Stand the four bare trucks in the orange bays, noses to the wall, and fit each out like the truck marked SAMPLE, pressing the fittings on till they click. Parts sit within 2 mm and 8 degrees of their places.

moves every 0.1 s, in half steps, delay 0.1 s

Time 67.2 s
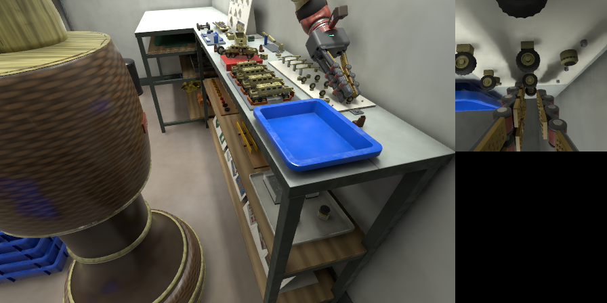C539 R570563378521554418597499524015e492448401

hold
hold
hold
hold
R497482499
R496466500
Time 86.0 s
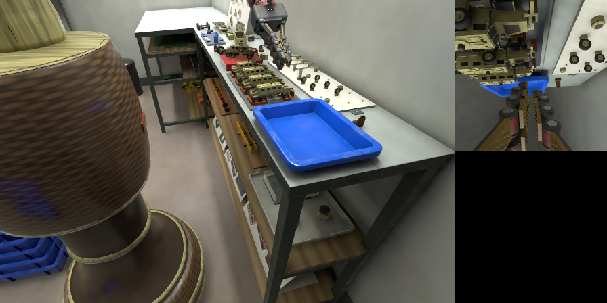C539 R536549401521552417597498523010e472430414

R598500464502498499500
R594510464503498501500
R588520467
R562530477500498500500
R530532488
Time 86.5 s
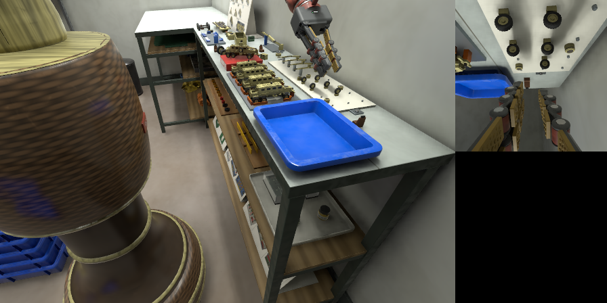C539 R564553391519554418597500522021e488444407

R509518496
hold
hold
hold
hold
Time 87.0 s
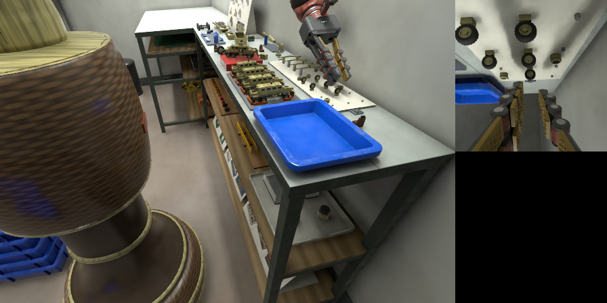C539 R567557390520553418597499523021e489446407

hold
R499510498
R499524498
R496526497
R496518497
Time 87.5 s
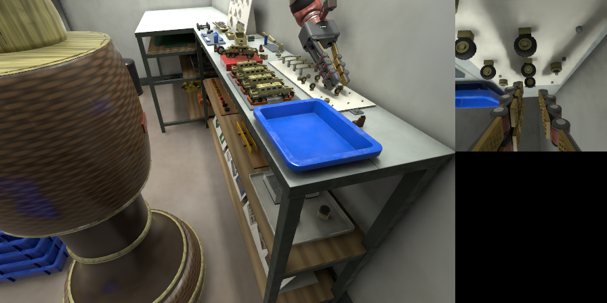C539 R567561390520553418597499523021e490450407

R499508498
R499500498
hold
R496496497500500500487
hold
hold
